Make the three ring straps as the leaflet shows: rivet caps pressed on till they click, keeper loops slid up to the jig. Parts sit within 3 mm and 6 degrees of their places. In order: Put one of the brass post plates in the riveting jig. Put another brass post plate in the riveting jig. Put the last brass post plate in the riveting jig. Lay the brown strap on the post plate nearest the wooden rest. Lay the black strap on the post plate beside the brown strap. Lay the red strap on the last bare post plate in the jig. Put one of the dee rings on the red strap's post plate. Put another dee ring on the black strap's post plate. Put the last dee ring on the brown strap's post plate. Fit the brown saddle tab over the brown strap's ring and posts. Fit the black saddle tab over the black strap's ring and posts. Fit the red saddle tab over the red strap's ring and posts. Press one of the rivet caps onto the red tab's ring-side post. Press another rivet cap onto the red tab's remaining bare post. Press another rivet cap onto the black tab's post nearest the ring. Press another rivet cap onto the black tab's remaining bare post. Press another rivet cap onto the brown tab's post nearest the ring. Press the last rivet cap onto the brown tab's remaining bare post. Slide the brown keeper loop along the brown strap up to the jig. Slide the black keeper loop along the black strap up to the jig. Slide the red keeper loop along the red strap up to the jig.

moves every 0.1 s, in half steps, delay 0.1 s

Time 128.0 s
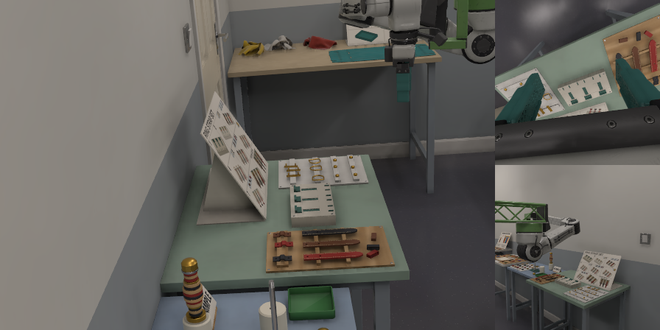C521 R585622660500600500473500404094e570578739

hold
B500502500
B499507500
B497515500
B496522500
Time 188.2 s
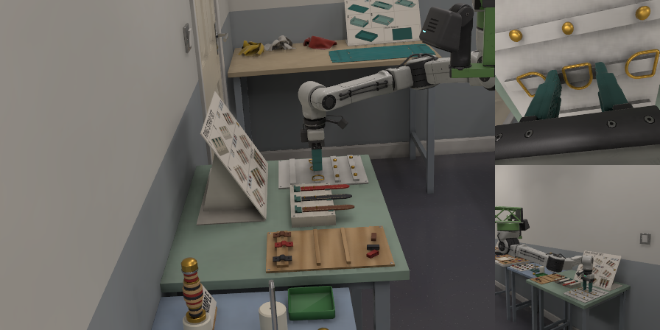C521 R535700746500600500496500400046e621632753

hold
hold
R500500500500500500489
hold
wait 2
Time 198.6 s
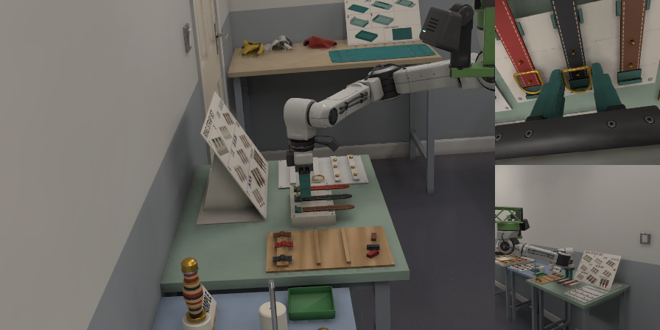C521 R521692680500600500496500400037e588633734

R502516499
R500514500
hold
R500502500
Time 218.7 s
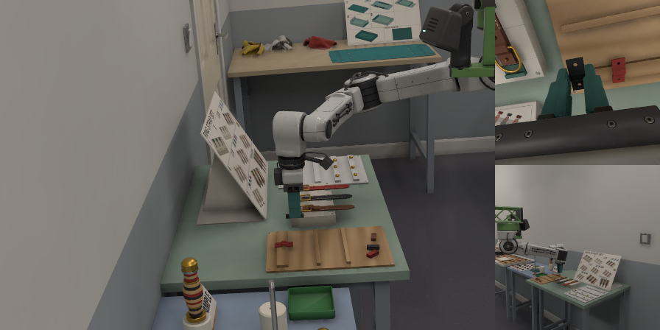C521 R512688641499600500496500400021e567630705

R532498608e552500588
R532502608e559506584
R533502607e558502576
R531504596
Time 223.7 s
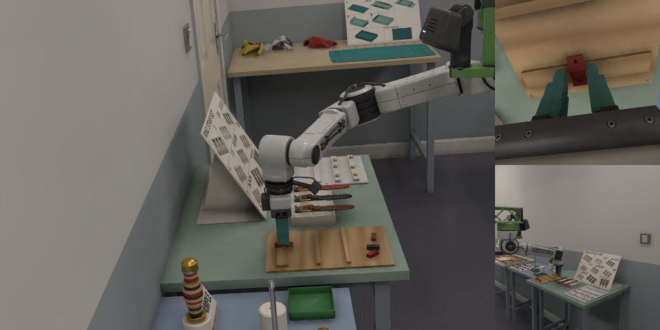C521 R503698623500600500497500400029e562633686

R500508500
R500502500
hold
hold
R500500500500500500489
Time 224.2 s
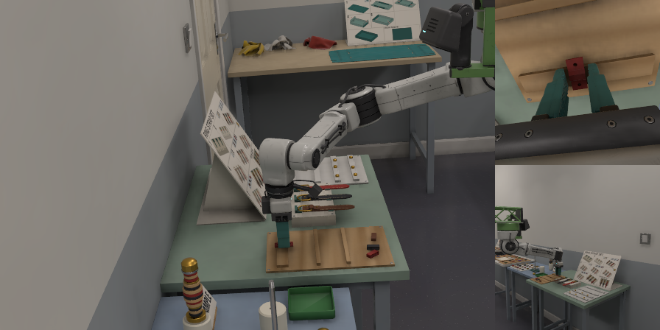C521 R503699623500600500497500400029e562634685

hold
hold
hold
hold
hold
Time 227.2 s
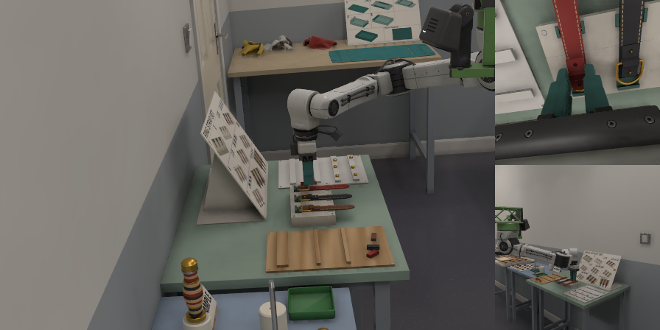C521 R525691697500600500496500400021e598632742

R502516499
R502514499
hold
R500502500
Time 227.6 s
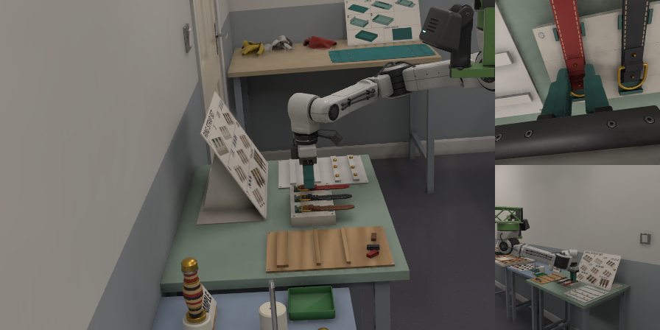C521 R525694697500600500496500400021e599634742

hold
hold
R500500500500500500510
R500500500500500500508
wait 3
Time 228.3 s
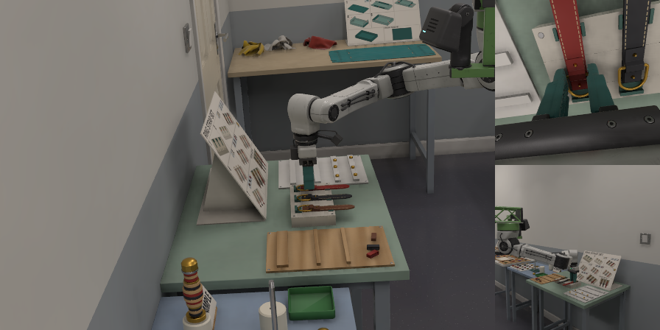C521 R525694697500600500496500400031e599634742

hold
hold
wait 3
R500486500
R504474505
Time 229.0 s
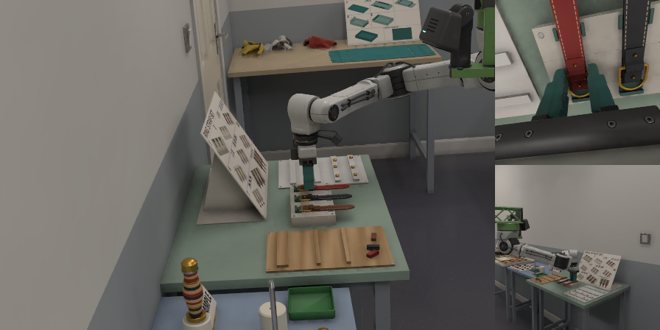C521 R525694697500600500496500400029e599634742

R515472521
R529476540
R545484561e558488539
R557492578e575490545
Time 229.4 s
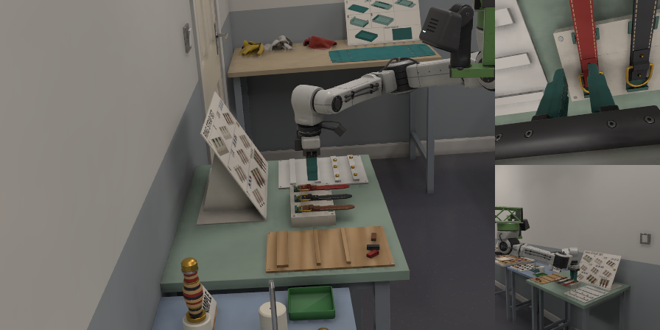C521 R529689703500600500496500400029e602632745

R563500586e583494543
R560508582e583502536
R553518573e573506526
R541526557
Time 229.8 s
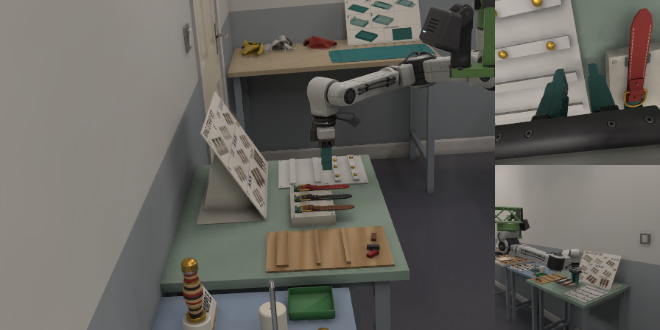C521 R542690720500600500496500400029e619631753

R526528536
R512526516
R504514505500502500500
hold
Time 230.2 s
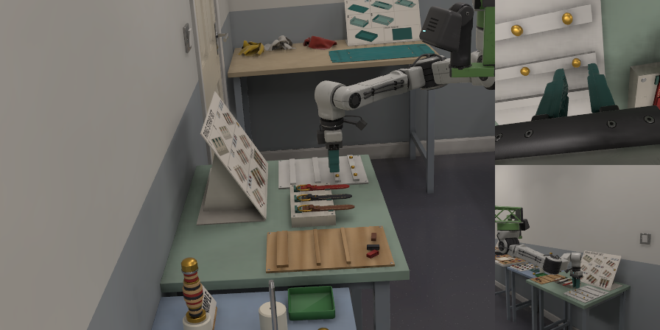C521 R547695726500600500496500400029e628633755

hold
hold
R500510500
R500520500
R500524500
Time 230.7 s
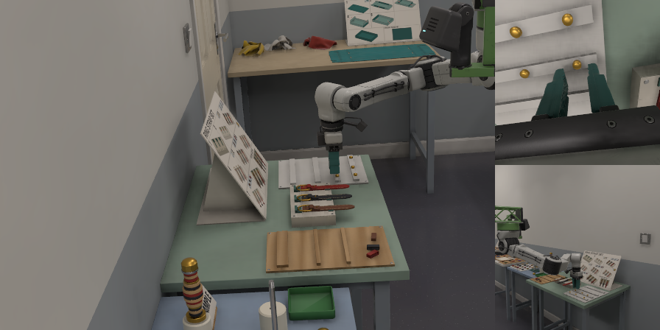C521 R547697726500600500495500400029e628634755

R500516500
R500508500
hold
hold
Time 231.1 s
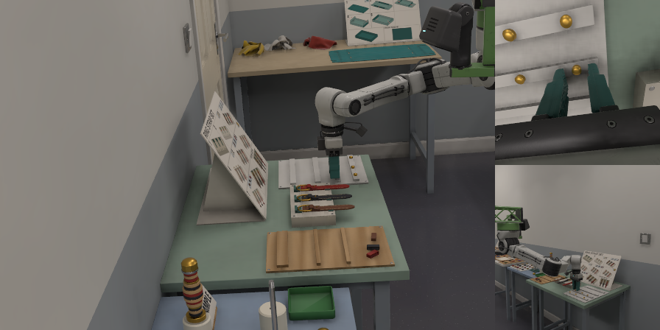C521 R547700726500600500495500400029e628636754

hold
R500500500500500500471
hold
hold
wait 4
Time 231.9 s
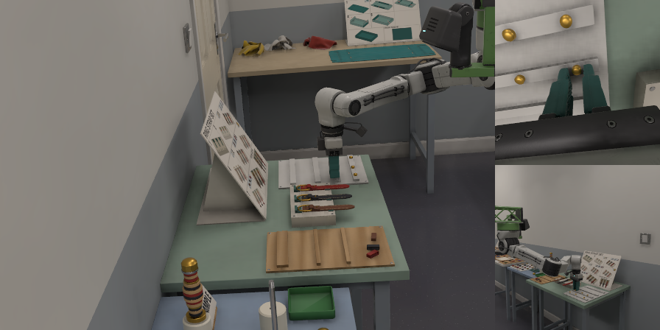C521 R547700726500600500495500400014e628636754

hold
R500492500
R500480500
R492464489
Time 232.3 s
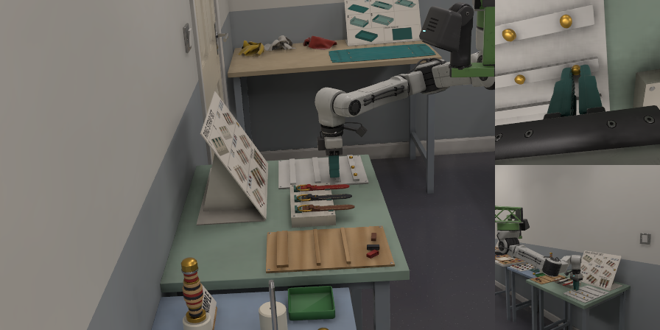C521 R547699726500600500495500400011e628636754

R477448475e467470499
R457450455e440468489
R440464435e421480476
R428480421e408492463
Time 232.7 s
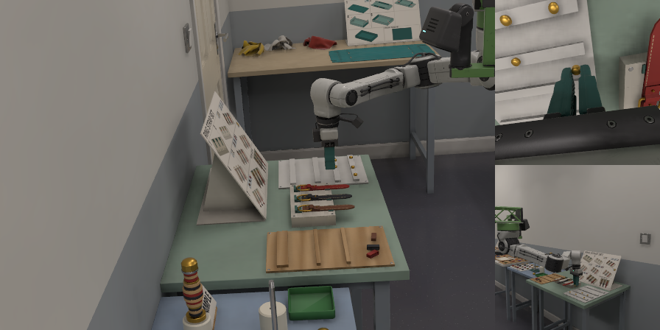C521 R542690721500600500495500400011e622631754

R424492417e407498454
R429500423e416498453
R438506432
R452510448
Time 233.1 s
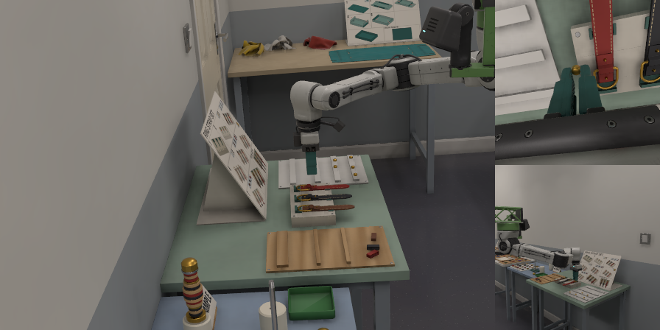C521 R527688705501600500495500400011e602630745

R471514467
R487512485
R495506494
hold
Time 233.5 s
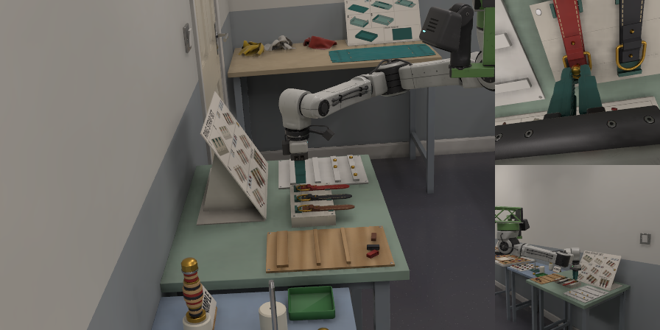C521 R519691698500600500495500400011e595631739

hold
R501500502
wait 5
R501506502
R501514502
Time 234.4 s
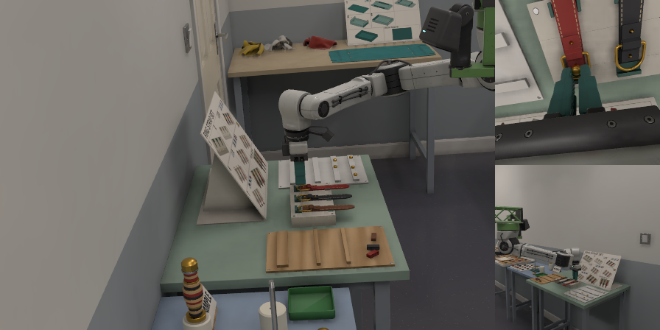C521 R519691697500600500495500400011e594632739

R500518500
R500516500
R500514500
R500514500
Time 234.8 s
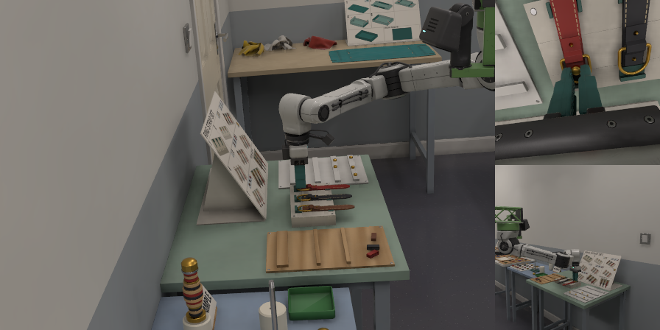C521 R519694698500600500496500400011e595633739

R500514500
R500514500
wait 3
R501506502
R501498502
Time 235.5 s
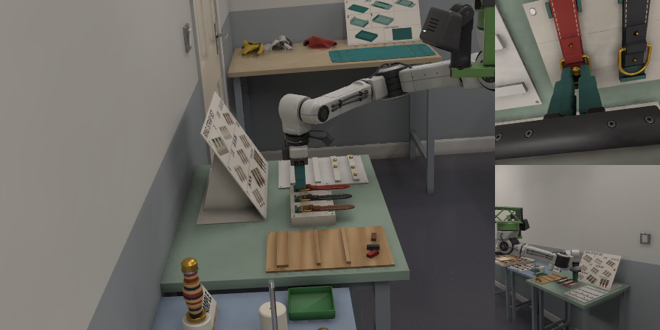C521 R519694698500600500496500400011e594634739

hold
R500496500
hold
hold
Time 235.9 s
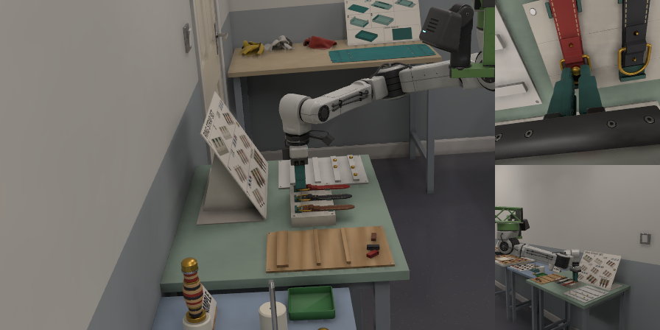C521 R519694698500600500495500400011e595634739

hold
R501500502500500500510
R501502502500500500509
hold
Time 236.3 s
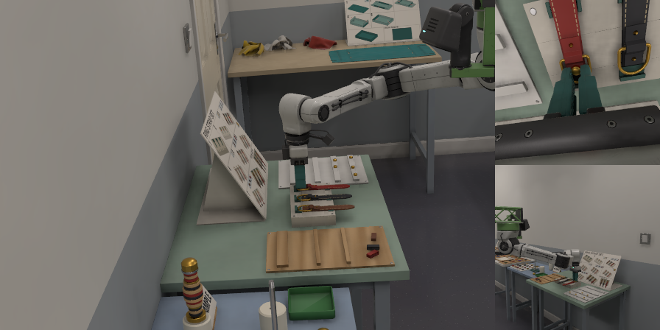C521 R519694698500600500495499400011e595634739

hold
hold
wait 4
R499500498
hold
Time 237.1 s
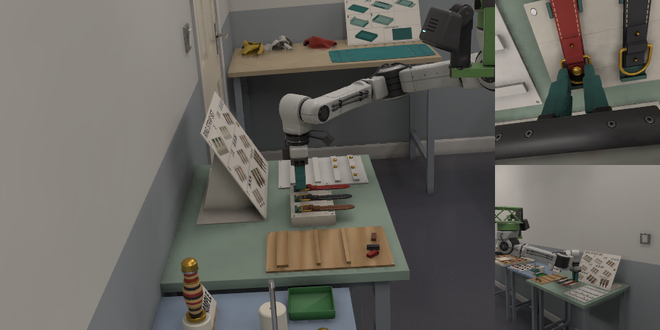C521 R519694698500600500495500400020e595634739

hold
hold
R502486499e497486502
R507472502
R527470517
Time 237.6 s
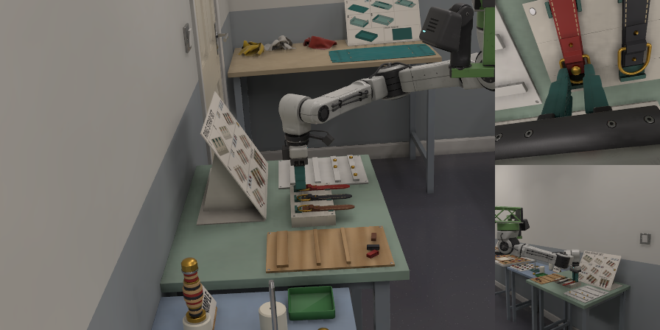C521 R519694697500600500495500400020e595633739

R550476535
R574486547
R588494557e588498552
R596500561
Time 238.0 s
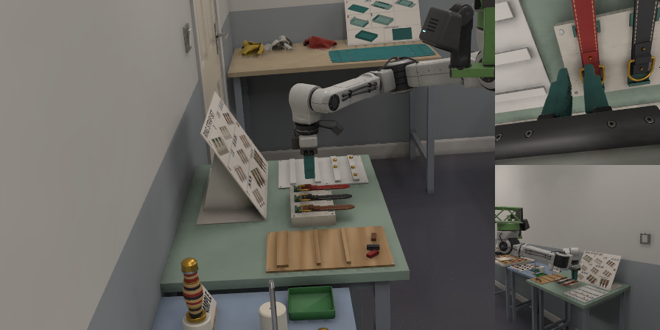C521 R529688704500600500495500400020e604631746

R596500561
R596506561
R594508560
R585516555e597502521
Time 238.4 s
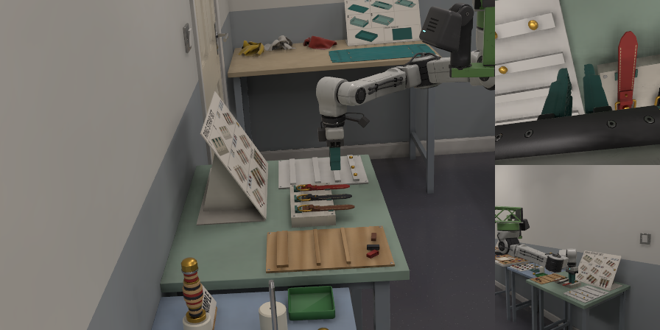C521 R549689716499600500495500400020e626632755

R571524542e581502513
R546526529
R522524513
R508516504
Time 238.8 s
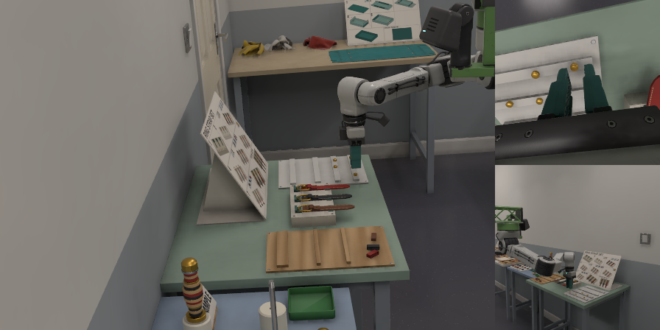C521 R564693725500600500495500400020e643633758

hold
R500500500
hold
hold
R500510500
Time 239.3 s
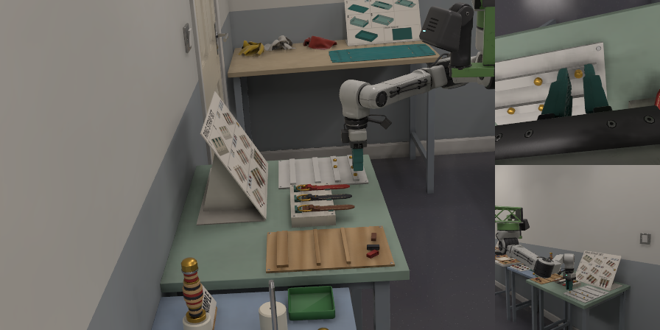C521 R564695725500600500495500400020e644634757

R500522500
R500524500
R500516500
R500508500
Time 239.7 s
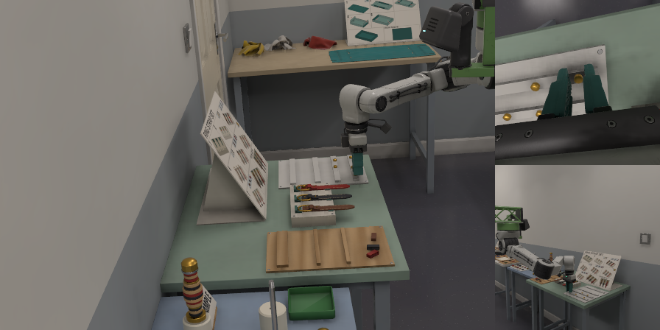C521 R564699725500600500495500400020e644636757

hold
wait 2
R500500500500500500480
hold
hold
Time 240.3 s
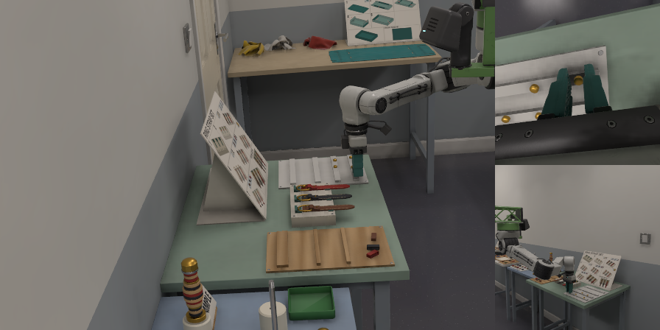C521 R564700725500600500495500400020e644637757

hold
hold
hold
R502492499
R502482499
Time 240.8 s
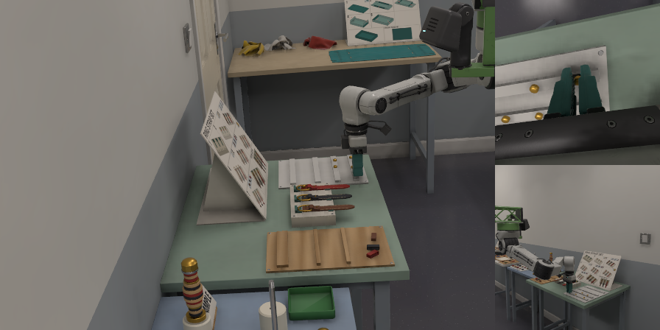C521 R564700725500600500495500400011e644637757

R494468495
R480454483
R461452467
R443462450
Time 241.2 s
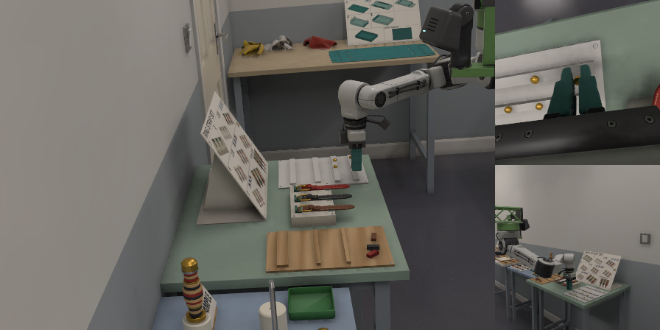C521 R563694724500600500495500400011e642634757

R429476440e407486484
R426488435e401490476
R424496434e403496469
R424500434
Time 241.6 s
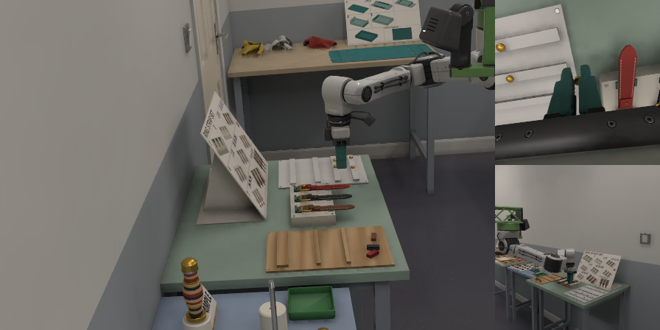C521 R549688713501600500495500400011e624631755

R431500439
R441506446
R457510462
R473514477
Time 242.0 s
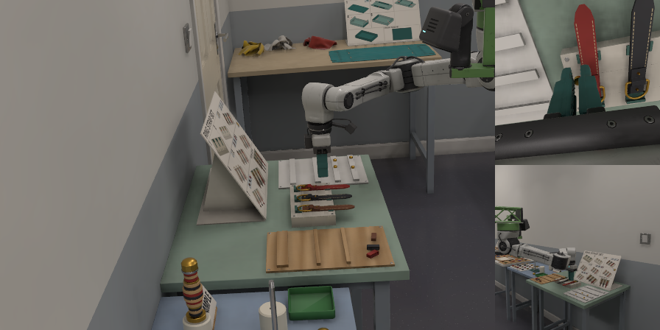C521 R534689700501600500495500400011e606632747

R487512489
hold
hold
hold
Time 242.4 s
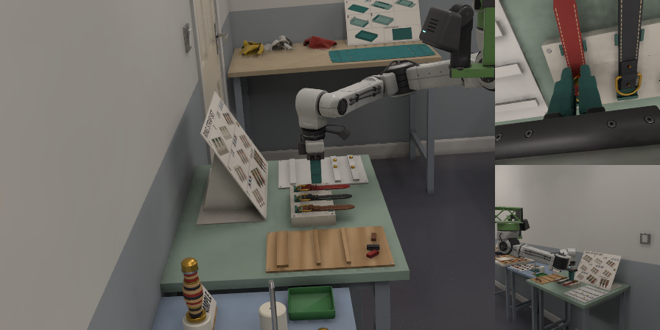C521 R531691697500600500495500400011e602634744

R500508500
R500516500
R500518500
R500514500
R500512500
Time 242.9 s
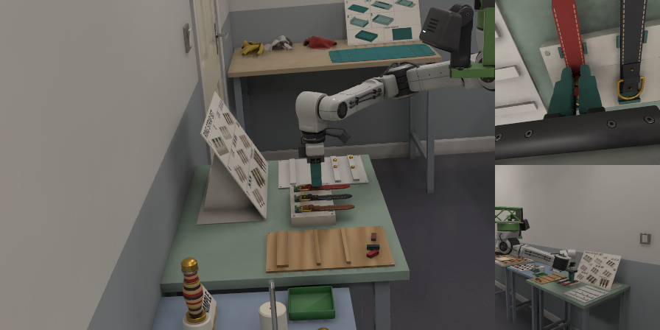C521 R531694697500600500495500400011e603635744

R500514500
hold
hold
R500504500
R500498500e500490503
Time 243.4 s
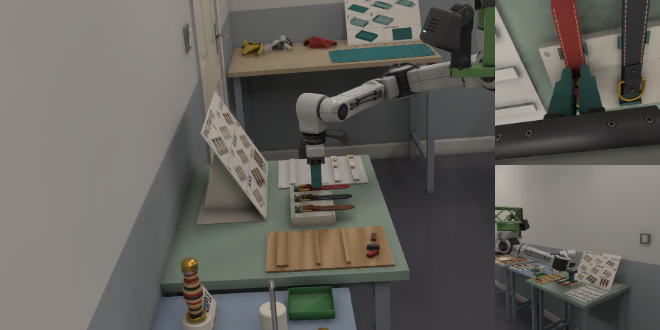C521 R530694697500600500495500400011e603636744

R500496500
hold
hold
hold
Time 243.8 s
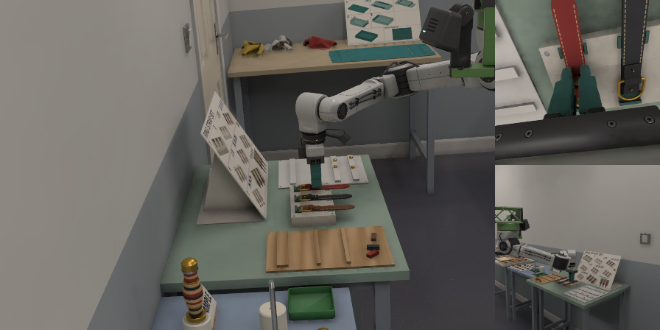C521 R530694697500600500495500400011e603634744

hold
R502500499500498500510
R502502499500498500509
hold
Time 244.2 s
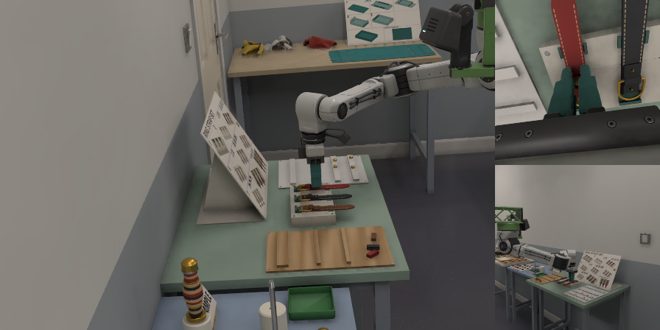C521 R530694697500600500496500400011e603634744

hold
hold
R500500500
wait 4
R501486502
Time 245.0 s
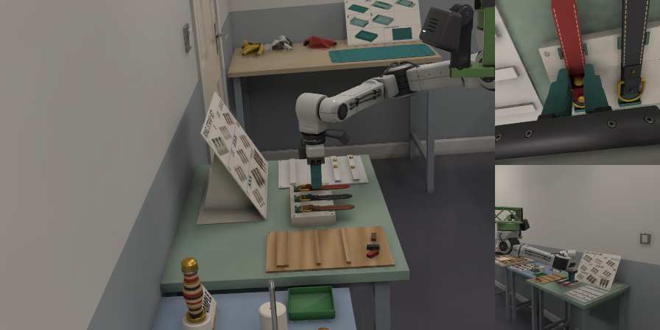C521 R531694697500600500496500400020e603635744

R502474506
R510470527
R518478551
R526486580
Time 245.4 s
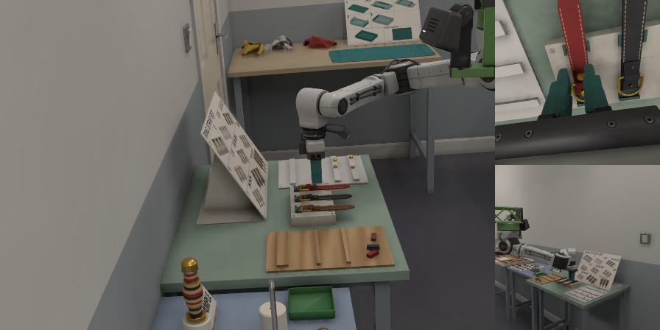C521 R531690699500600500497500400020e604633745

R531492596e563488536
R535496606e570488535
R537500604e570490531
R537506604e565494524
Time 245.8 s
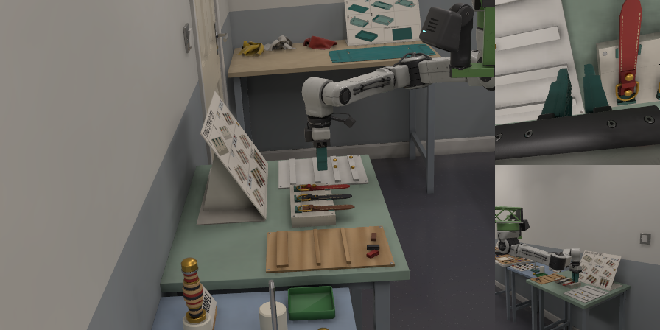C521 R538688718500600500496500400020e617630752

R536510603e561498520
R532516591e549502513
R526524573e539504509
R516526545
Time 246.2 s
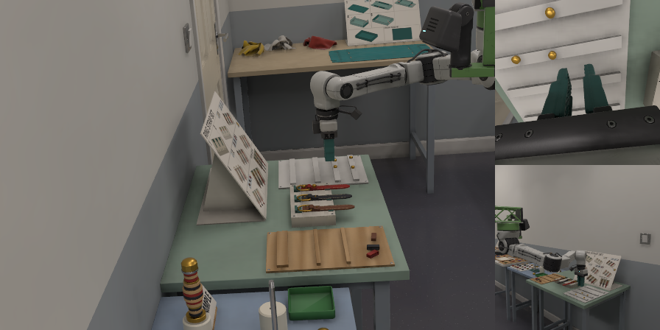C521 R545690739500600499496499400020e630630756

R508524524
hold
R501504502
R500500500
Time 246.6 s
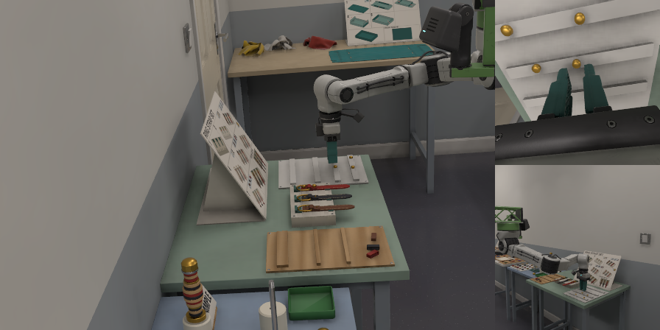C521 R548695745500600499496499400020e633632757

R500500500
hold
R500504500
R500516500
R500522500
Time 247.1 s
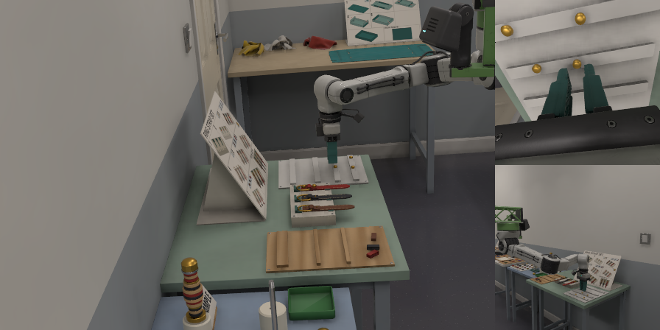C521 R548696745500600500496500400020e633632757

R500520500
R500512500
R502506499
hold
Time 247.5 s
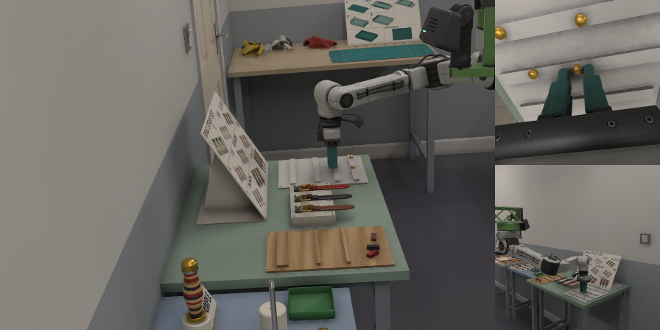C521 R548700745500600500496500400020e633634756

hold
R500500500
R500500500501502502480
hold
R500498500500500500500
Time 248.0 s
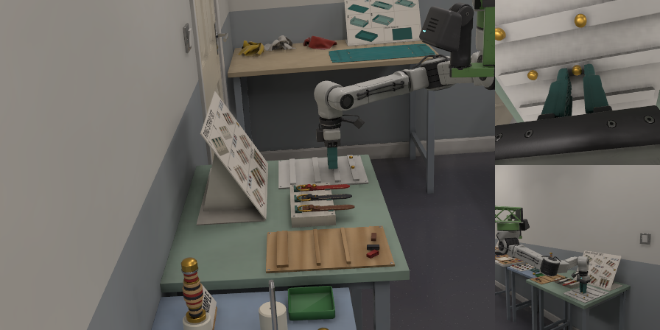C521 R548700745500600500496500400020e633635756

hold
hold
hold
hold
